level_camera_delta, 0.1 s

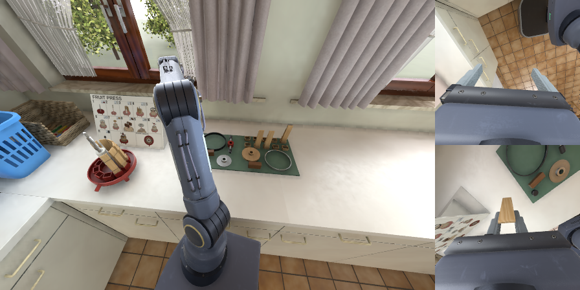R -182 416 602, 1 100 0, 75 0 -66, 27. L -504 279 -106, 1 100 0, 86 -1 -51, 110. Base. Head -74 46. Camera 663, 0 72 69, 100 0 0

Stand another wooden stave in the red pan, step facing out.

R444504465500467501473 L500500500 B500500500 E500500
